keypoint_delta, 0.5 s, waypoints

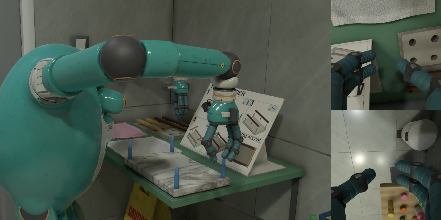R 154 329 1006, 0 100 1, 84 -1 54, 29, tips 0 -24 145, 12 23 146, -12 23 146. L 70 376 1713, -1 100 0, -35 0 94, 28, tips 0 24 145, 12 -22 146, -12 -22 147. Base. Camera 507, 1 21 98, 100 -3 0

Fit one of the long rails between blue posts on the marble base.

R500500500496500498504500503t500500500i500500500m500500500 L491504554471500481528501518t500500500i500499500m500500500 B500500500
